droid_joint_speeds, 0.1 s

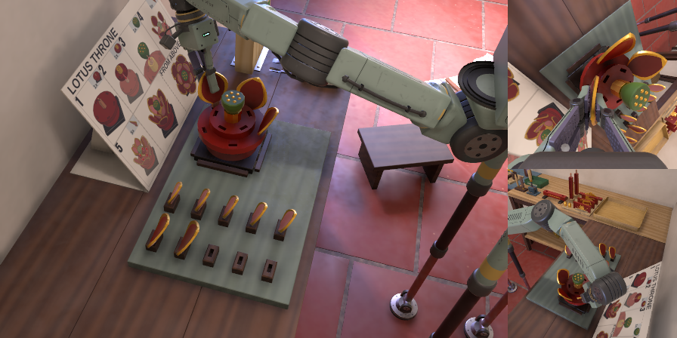R joints -17 116 114 58 57 111 -88, 780 -52 158, -35 26 -90, -72 54 44, 7. Torso joints 607. Base. Camera 486 835 971, 13 -63 -76, -97 -26 5

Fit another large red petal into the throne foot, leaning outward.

[0.00, -0.03, 0.01, 0.01, 0.01, -0.03, -0.01, 1.00, 0.000, 0.000, 0.000, 0.00]
